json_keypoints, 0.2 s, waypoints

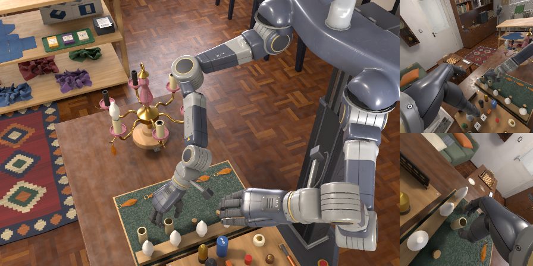R 580 39 76, 0 0 -100, 99 10 0, 40, tips 15 20 124, 24 74 125, 6 75 125, -10 40 66, -21 39 60. L 486 310 432, -7 -42 -91, -85 50 -16, 96, tips 15 12 123, 21 -106 124, 4 -106 125, -13 -107 122, -28 -104 102. Base. Camera 830 738 1217, -32 -62 -72, -89 45 0
{"right": {"points": [580.2, 39.8, 196.3, 550.5, 36.3, 76.3, 609.9, 42.3, 76.3], "thumb": [15.3, 19.8, 123.9], "index": [23.5, 74.2, 125.2], "middle": [6.0, 74.8, 124.8], "ring": [-9.7, 39.8, 66.2], "little": [-21.2, 39.0, 59.5]}, "left": {"points": [494.7, 360.3, 540.8, 436.9, 339.5, 422.5, 535.5, 281.3, 441.5], "thumb": [15.1, 12.0, 123.1], "index": [21.1, -105.7, 124.2], "middle": [4.0, -106.2, 125.3], "ring": [-12.5, -106.9, 121.5], "little": [-28.1, -104.4, 102.2]}, "base": [0.0, 0.0, 0.000]}

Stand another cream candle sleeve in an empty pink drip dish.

{"right": {"points": [579.9, 40.4, 180.5, 555.2, 37.2, 60.5, 604.7, 42.3, 60.6], "thumb": [15.3, 26.8, 123.9], "index": [23.5, 66.2, 125.2], "middle": [6.0, 66.8, 124.8], "ring": [-9.8, 39.7, 66.0], "little": [-21.0, 38.9, 59.6]}, "left": {"points": [494.8, 360.1, 540.8, 437.0, 339.4, 422.5, 535.6, 281.2, 441.4]}, "base": [-0.2, 0.1, 0.000]}
